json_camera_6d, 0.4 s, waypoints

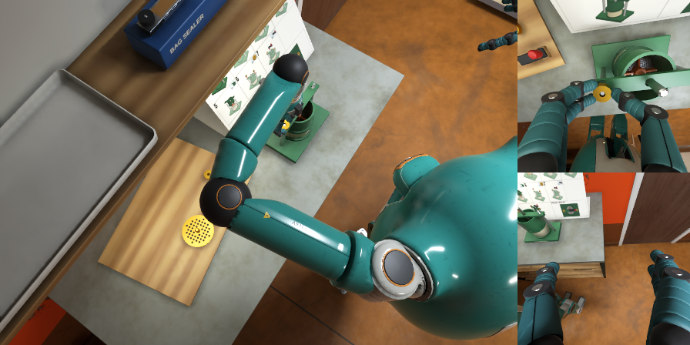R 573 -354 877, -58 -16 80, 56 -79 25, 126, tips 0 -75 146, 12 74 147, -12 74 147. L 69 -131 969, 2 32 95, 70 -68 22, 19, tips 0 19 145, 12 -17 147, -12 -18 146. Base. Camera 1048, -1 -30 -95
{"right": {"position": [0.573, -0.354, 0.877], "rotation": [-0.591, -0.593, -0.547, 0.561, -0.789, 0.249], "gripper": 0.126, "thumb": [0.000, -0.075, 0.146], "index": [0.012, 0.074, 0.147], "middle": [-0.012, 0.074, 0.147]}, "left": {"position": [0.069, -0.131, 0.969], "rotation": [-0.714, -0.659, 0.237, 0.700, -0.680, 0.218], "gripper": 0.019, "thumb": [0.000, 0.019, 0.145], "index": [0.012, -0.017, 0.147], "middle": [-0.012, -0.018, 0.146]}, "base": [0.000, 0.000, 0.000]}

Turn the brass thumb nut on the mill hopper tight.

{"right": {"position": [0.573, -0.354, 0.877], "rotation": [-0.591, -0.593, -0.547, 0.561, -0.789, 0.249], "gripper": 0.126, "thumb": [0.000, -0.075, 0.146], "index": [0.012, 0.074, 0.147], "middle": [-0.012, 0.074, 0.147]}, "left": {"position": [0.069, -0.129, 0.970], "rotation": [0.075, -0.945, 0.318, 0.997, 0.065, -0.041], "gripper": 0.004, "thumb": [0.000, 0.008, 0.141], "index": [0.012, -0.008, 0.144], "middle": [-0.012, -0.011, 0.144]}, "base": [0.000, 0.000, 0.000]}
